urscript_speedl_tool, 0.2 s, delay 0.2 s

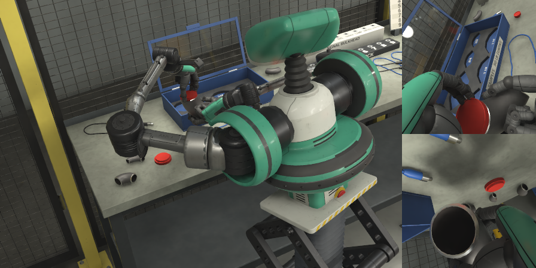R -109 833 1456, -69 -3 73, -52 72 -47, 46, tips 24 24 123, 27 86 125, 7 85 125, -10 43 55, -22 42 50. L -129 777 1444, -4 100 3, -38 2 -93, 52, tips 12 -14 124, 24 -79 125, 6 -82 125, -10 -43 56, -22 -42 51. Base. Camera 977, -6 55 84, 99 11 0

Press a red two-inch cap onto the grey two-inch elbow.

speedl(in_tool([0.000, 0.000, 0.000, 0.00, 0.00, 0.00]), a=5) # right
rq_move(173) # right
set_thumb([0.004, 0.005, 0.004]) # right
set_index([0.003, 0.006, 0.005]) # right
set_middle([0.001, 0.004, 0.008]) # right
set_ring([0.000, 0.000, 0.000]) # right
set_little([0.000, 0.000, 0.000]) # right
speedl(in_tool([0.002, 0.000, -0.005, 0.00, 0.00, 0.00]), a=5) # left
rq_move(157) # left
set_thumb([0.000, 0.000, 0.000]) # left
set_index([0.000, 0.000, 0.000]) # left
set_middle([0.000, 0.000, 0.000]) # left
set_ring([0.000, 0.000, 0.000]) # left
set_little([0.000, 0.000, 0.000]) # left
set_base([0.000, 0.000, 0.00])
